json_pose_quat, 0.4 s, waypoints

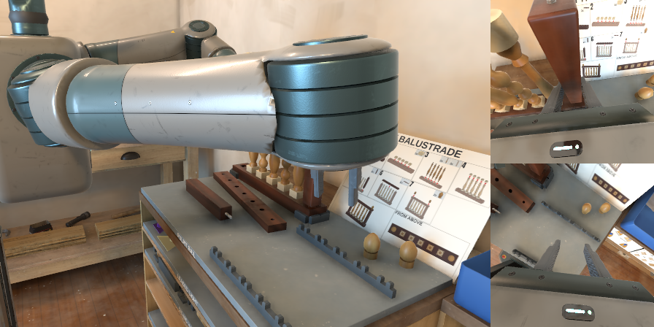R 544 -353 218, 23 11 -97, 43 -90 0, 60. L 714 -87 170, 77 0 -64, 0 -100 0, 40. Base. Camera 33 -869 497, 48 82 -30, 87 -50 3
{"right": {"position": [0.544, -0.353, 0.218], "rotation": [0.030, -0.968, -0.216, -0.127], "gripper": 0.060}, "left": {"position": [0.714, -0.087, 0.170], "rotation": [0.002, 0.906, 0.000, 0.423], "gripper": 0.040}, "base": [0.000, 0.000, 0.000]}

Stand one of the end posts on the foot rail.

{"right": {"rotation": [0.027, -0.968, -0.212, -0.129]}, "left": {"position": [0.714, -0.086, 0.169], "rotation": [0.001, 0.907, 0.000, 0.421], "gripper": 0.026}}
